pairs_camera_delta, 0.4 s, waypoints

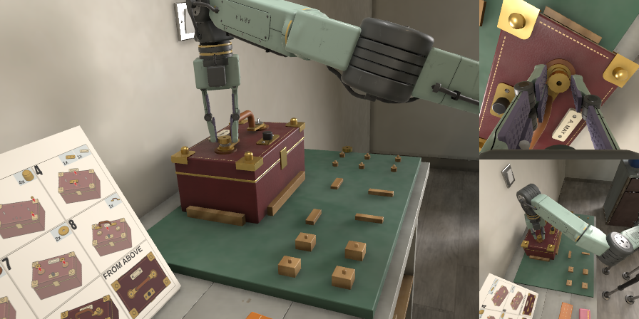R -32 -56 871, 9 94 34, -100 8 4, 29. Camera 1223, -8 -94 -34

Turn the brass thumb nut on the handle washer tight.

position x=+0 y=-1 z=+1 rotation rx=+2.0 ry=+21.8 rz=+7.8 grip=-12
